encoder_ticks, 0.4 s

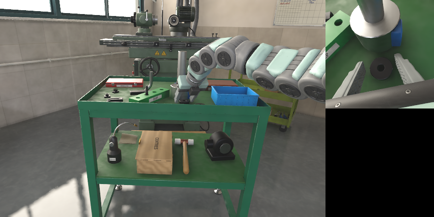R joints -66 9 27 17 27 -22 -149, 728 356 22, 62 23 -75, 34 -94 0, 60. Torso joints 285. Base. Camera -176 358 316, 93 9 -35, 11 -99 2
1297,2147,2350,2245,2353,1796,353,60,285,0,0,2048

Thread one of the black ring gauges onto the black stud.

1297,2147,2350,2245,2353,1796,354,4,285,0,0,2048
